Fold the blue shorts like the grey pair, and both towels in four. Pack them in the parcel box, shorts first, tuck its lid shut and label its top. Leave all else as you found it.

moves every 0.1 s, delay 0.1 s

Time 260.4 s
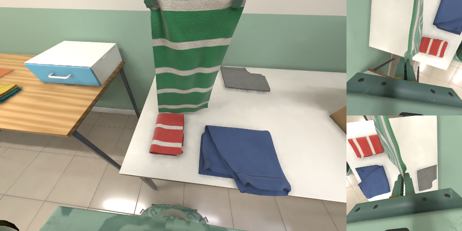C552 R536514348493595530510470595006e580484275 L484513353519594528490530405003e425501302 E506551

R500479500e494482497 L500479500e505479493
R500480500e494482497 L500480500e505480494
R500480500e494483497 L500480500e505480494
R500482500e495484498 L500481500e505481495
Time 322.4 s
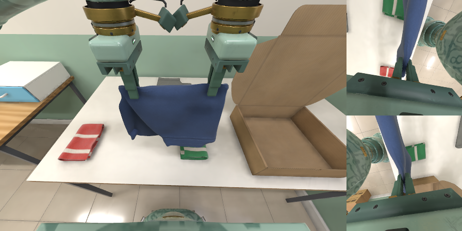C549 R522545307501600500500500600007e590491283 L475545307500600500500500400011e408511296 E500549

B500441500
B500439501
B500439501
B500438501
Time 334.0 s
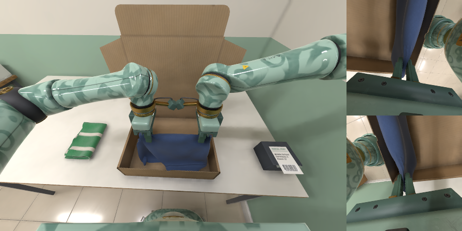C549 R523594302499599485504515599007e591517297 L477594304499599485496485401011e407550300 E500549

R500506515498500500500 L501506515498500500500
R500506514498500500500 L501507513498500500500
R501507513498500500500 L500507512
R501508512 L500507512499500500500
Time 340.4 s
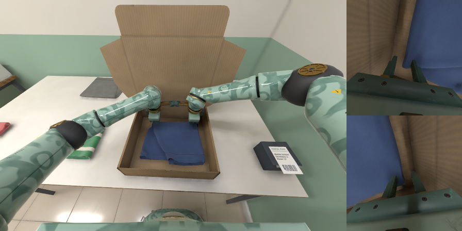C549 R523626352501597526505474597044e576538305 L477626355501597525495525403043e420575296 E500549

R502466481492500500503 L497466481492500500504
R504462475491500500500 L495462475491500501500
R506461471491500500503 L493461471490500501503
R508465472490500500500 L492465472490500501500
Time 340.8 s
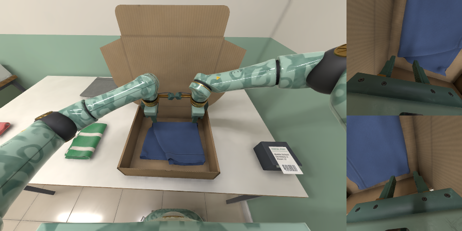C549 R524611343501599515504485599050e581528303 L475611346501599516495516401050e416568298 E500549

R509472475490500500500 L490472475490500501500
R511480480492500500500 L488480480491500501500
R515486484493500500500 L485486484493499501500
R520489486493500500500 L481488487493499500500
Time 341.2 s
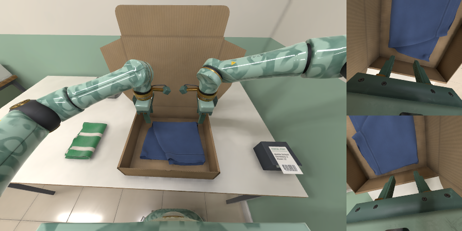C549 R529600334500600504504496600050e588520299 L471600336500600504495504400050e409558299 E500549

R524490487494500500503 L478489487493500500503e482493494
R528491487494499500500e522493486 L473491488494500500500
R532492488494499500500e523492484 L470492488494499500500
R536492488494500500500 L466492489494499501500
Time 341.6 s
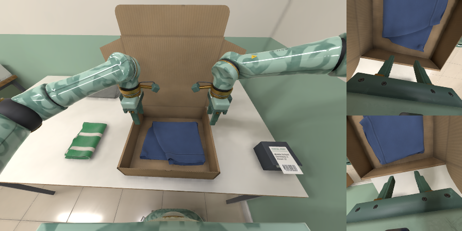C549 R540596328500600495503505600053e596517294 L460596331500600495496495400053e401554296 E500549

R540494489494500500500 L463494491493500501500
R544495491494500500500 L459495493493500500500
R547496492494500500503 L456495494494499500503
R550497493494499499500e525507479 L453496496494499501500
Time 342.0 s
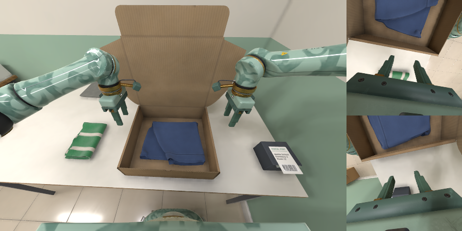C549 R558594324499599487503513599054e608516285 L443593327500599486497486401054e390550290 E500549

R548498495494499499500e522512482 L455498497495500501500
R531500497e514509488 L472499498497500501500
R511500499
L499500500
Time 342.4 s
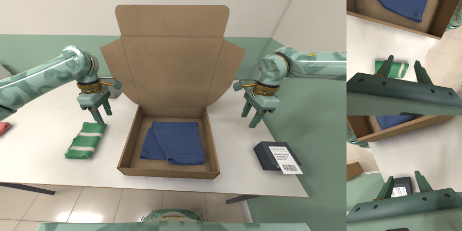C549 R574593322499598481502519598056e617519277 L428592326499598481497481402056e382548283 E500549

L500500500500500500500
hold
hold
B500502500
B500507500
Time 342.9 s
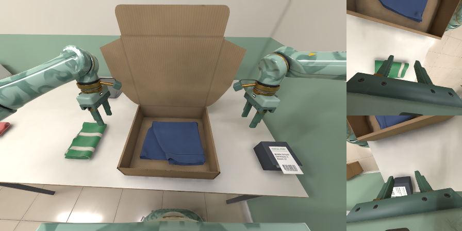C549 R574593322500598480502520598056e617519278 L428592326499598480498480402056e382548283 E500549

B500512500
B501517500
B501522500
B501527500
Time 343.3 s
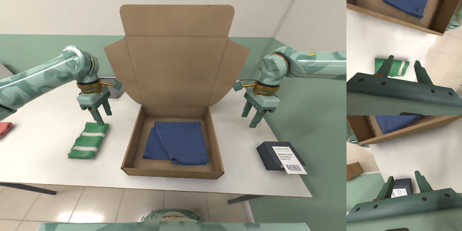C549 R574593322499598480502520598056e617519278 L428592326499598481498481402056e382548283 E500549

B501531500
B501536499
B501540499
B501544500
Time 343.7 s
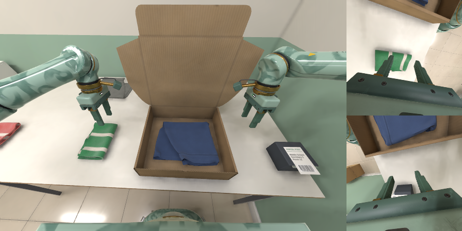C549 R574593322499598480502520598056e617519278 L428592326499598480498480402056e382548283 E500549

B502548500
B502551499
B502554499
B502557500
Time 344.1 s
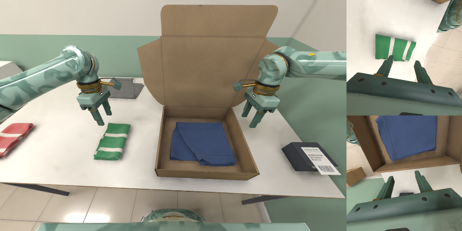C549 R574593322500598480502520598056e617519277 L428592326499598480498480402056e382548283 E500549

B502559500
B502561499
B502563499
B502565500
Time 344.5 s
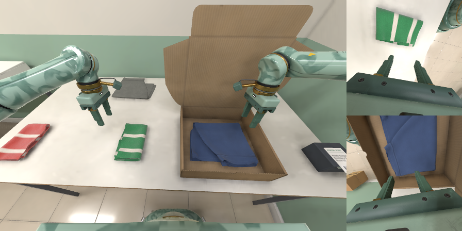C549 R574593322500598480502520598056e617519278 L428592326499598480498480402056e382548283 E500549

B502566500
B502566499
B502566499
B502566500
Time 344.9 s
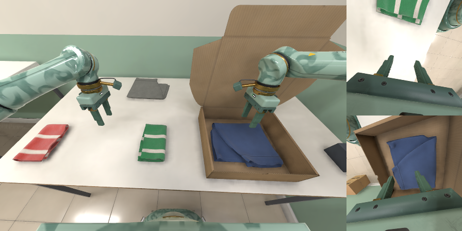C549 R574593322500598480502520598056e617519278 L428592326499598480497480402056e382548283 E500549

B502565500
B502564499
B502563499
B502561500
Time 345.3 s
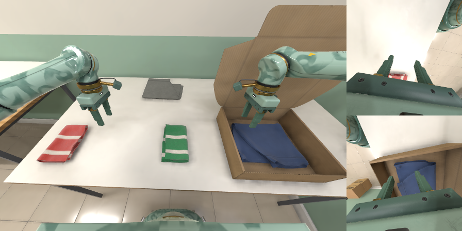C549 R574593322500598480502520598056e617519278 L428592326499598480498480402056e382548283 E500549

B502559500
B502557499
B502553499
B502550500
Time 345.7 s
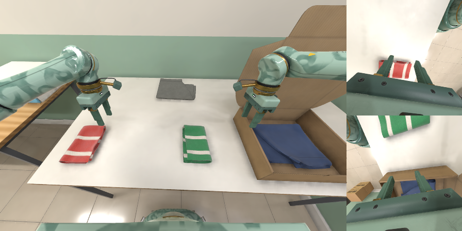C549 R574593322500598480502520598056e617519278 L428592326499598480497480402056e382548283 E500549

B501547500
B501544499
B501539500
B501535500
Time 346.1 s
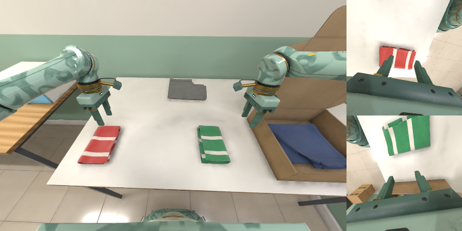C549 R574593322500598480502520598056e617519278 L428592326499598480497480402056e382548283 E500549

B501531500
B501526499
B501521500
B501516500
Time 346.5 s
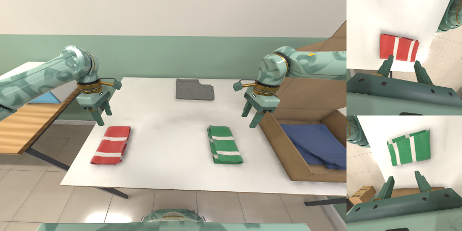C549 R574592322500598480502520598056e617519278 L428593326500598480497480402056e382548283 E500549

B500511500
B500506500
hold
hold
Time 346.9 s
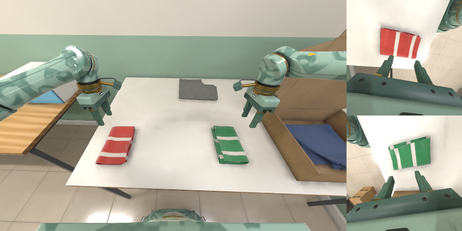C549 R574592322500598480502520598056e617519278 L428593326500598480497480402056e382548283 E500549

hold
hold
R500499499
hold
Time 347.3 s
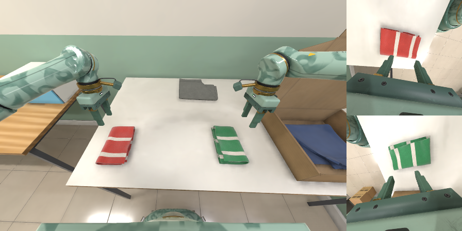C549 R574593322500598480502520598056e617519278 L428592326499598480498480402056e382548283 E500549

hold
hold
hold
R499513508 L499513506
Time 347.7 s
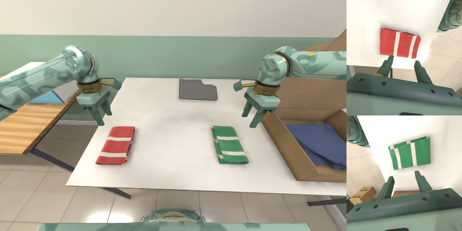C549 R574593322500598480502520598056e617519277 L428592326499598480498480402056e382548283 E500549

R497527516499500500500 L499527513499500500500
R496533520498499500500 L499533517498500500500
R496532520 L499533517
R497531519500500500500 L499532516499499500500
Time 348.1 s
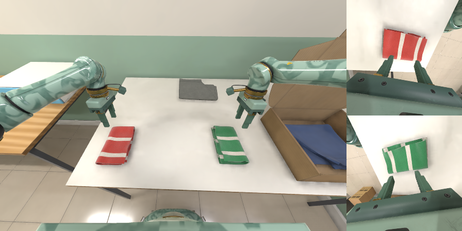C549 R573604329500598478502522598056e613524283 L428604332499598478498478402056e385554284 E500549

R497531519499500500503 L499531515
R497532520 L499532516500500500500
R497532520 L499533517500500500500
R497532520500500500500 L499532517499500500500
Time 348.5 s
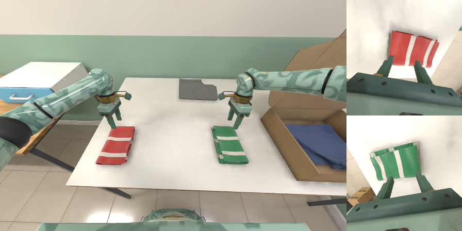C549 R572618338499597476502524597059e605532292 L427618339500597476498476403056e392562288 E500549

R496529518499499500500 L499529515
R498518511 L499518509
R499506504 L499507503
hold
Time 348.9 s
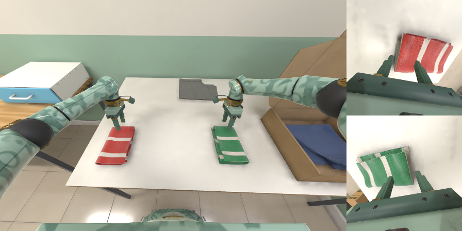C549 R570628344499597474501526597059e596542297 L427628344500597475498475403056e400568290 E500549

hold
R501509500 L500508500
R500517499 L500517500
R500519498 L500518499
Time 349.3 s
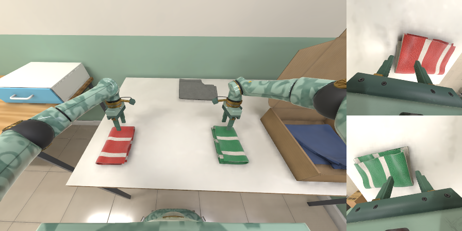C549 R570630344499597475501525597059e595543298 L427629344500597475498475403056e401569291 E500549

R500516499 L500516499
R500513499 L500513500
R500510499 L500510500
R500507499 L500507499
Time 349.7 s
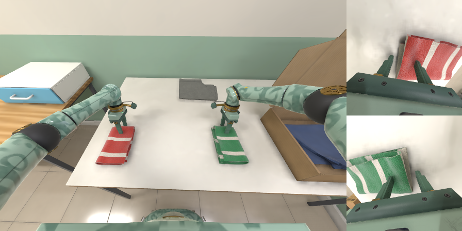C549 R570638344499597475501525597059e593548298 L427637344500597475498475403056e403572290 E500549

R500504500 L500504499
hold
R500502499500500499494 L500502500499500500495
R500502498498500499500 L500502499498500500500
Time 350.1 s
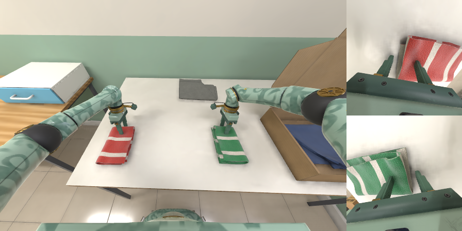C549 R570639344499597476501524597058e593549299 L427639345500597476498476403054e404573291 E500549

R500502497497500500491 L500501497497500500495
R500502496497500500500 L500502496497500500500
R500501495496500500494 L500502496496500500494
R500501494495500500500 L500502495496499500500
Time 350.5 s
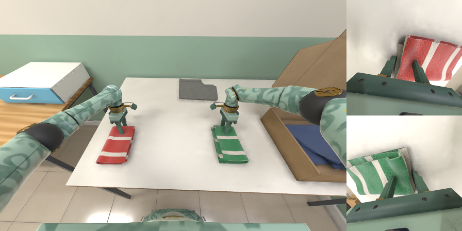C549 R570639343500596472501528596040e592549299 L427639344500596472498472404041e405573291 E500549

R500501495496500500495 L500501495496500500494
R500501495496500500500 L500501494495500500500
R500501495496500500496 L500501495495500500496
R500501495495500500500 L500501496496500500500
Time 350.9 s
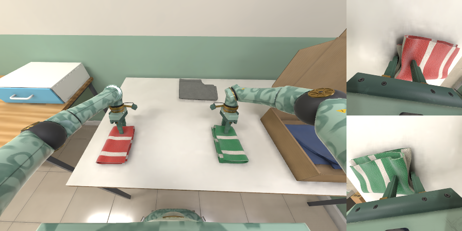C549 R570639342499595467501533595035e590550300 L427639342500594467499467406035e407572292 E500549

R500501496495500500496 L500501496496500500496
R500501496496500499500 L500501496495500501500
R501500496496500499491 L500500496495500501490
R501500496496500500500 L500501496496500500490
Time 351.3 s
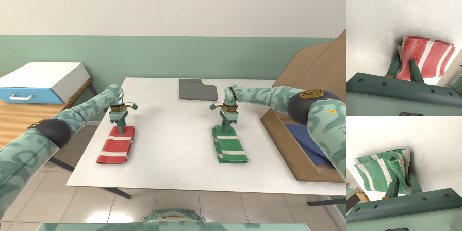C549 R570639340500592461501539592021e587552301 L427639341499592460499460408020e410572294 E500549

R500500497496500500492 L500500497496500500493
R500500497496500500500 L500500497496500500500
R500500498496500500500 L499500497496500500500
L500500498498500500493
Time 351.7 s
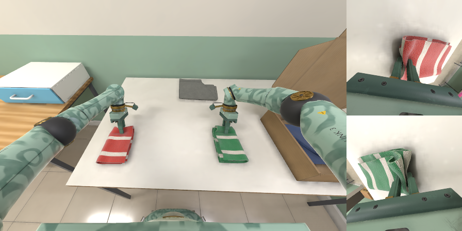C549 R570639339499590456501544590017e583554301 L427638340500590456499456410015e414571296 E500549

R500500499 L500500499499500500493
L499501499500500500503
hold
hold
